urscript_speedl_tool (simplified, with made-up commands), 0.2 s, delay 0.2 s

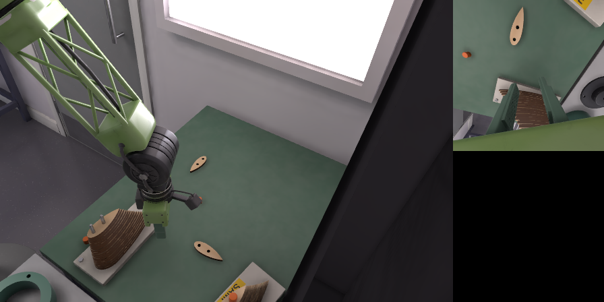R -121 708 458, 0 100 0, 3 0 -100, 38. Camera 827, 3 70 71, 100 -4 0

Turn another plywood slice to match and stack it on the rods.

speedl(in_tool([0.131, -0.057, 0.138, -0.03, 0.01, 0.91]), a=5)
rq_move(161)
